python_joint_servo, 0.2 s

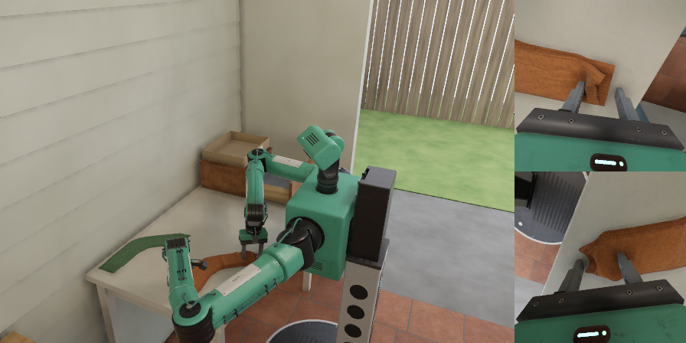R joints 90 12 -101 127 -99 81 -13, 333 33 14, 5 3 -100, 77 63 6, 59. L joints 75 71 -83 122 84 -84 56, 466 339 14, 1 -6 -100, -11 99 -6, 53. Torso joints 521. Base. Camera -262 1246 1067, 38 -81 -44, -90 -43 1
right.servo_j([1.577, 0.204, -1.758, 2.222, -1.736, 1.409, -0.224])
right.gripper.move(0.059)
left.servo_j([1.315, 1.245, -1.447, 2.125, 1.471, -1.458, 0.983])
left.gripper.move(0.053)
torso.move(0.521)
base.move(0.000, 0.000, 0.000)

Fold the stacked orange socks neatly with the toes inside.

right.servo_j([1.571, 0.198, -1.766, 2.206, -1.768, 1.398, -0.220])
right.gripper.move(0.019)
left.servo_j([1.303, 1.241, -1.448, 2.126, 1.471, -1.425, 0.987])
left.gripper.move(0.013)
torso.move(0.520)
